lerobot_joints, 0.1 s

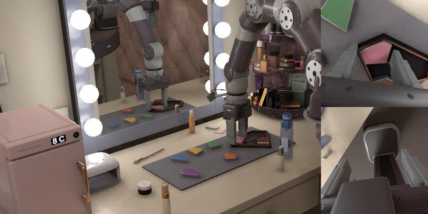R joints -38 10 14 101 0 54 38, 349 37 285, 0 0 -100, 0 -100 0, 94. L joints 29 47 26 77 0 30 -150, 449 401 31, 0 0 -100, 85 -53 0, 60. Torso joints 689. Base. Camera -1017 428 640, 94 14 -32, 13 -99 -7
{"right_j1.pos": -38.1, "right_j2.pos": 10.2, "right_j3.pos": 14.1, "right_j4.pos": 101.4, "right_j5.pos": 0.0, "right_j6.pos": 54.4, "right_j7.pos": 38.1, "right_grip.pos": 100, "left_j1.pos": 28.5, "left_j2.pos": 47.0, "left_j3.pos": 26.1, "left_j4.pos": 77.4, "left_j5.pos": 0.0, "left_j6.pos": 29.5, "left_j7.pos": -150.3, "left_grip.pos": 63, "t1.pos": 688.9, "forward.pos": 0.0, "left.pos": 0.0, "turn_left.pos": 0.0}

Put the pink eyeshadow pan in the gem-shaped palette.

{"right_j1.pos": -38.1, "right_j2.pos": 10.2, "right_j3.pos": 14.1, "right_j4.pos": 101.4, "right_j5.pos": 0.0, "right_j6.pos": 54.4, "right_j7.pos": 38.1, "right_grip.pos": 100, "left_j1.pos": 28.5, "left_j2.pos": 47.0, "left_j3.pos": 26.1, "left_j4.pos": 77.4, "left_j5.pos": -0.1, "left_j6.pos": 29.5, "left_j7.pos": -150.2, "left_grip.pos": 66, "t1.pos": 688.9, "forward.pos": -0.1, "left.pos": -0.2, "turn_left.pos": 0.0}
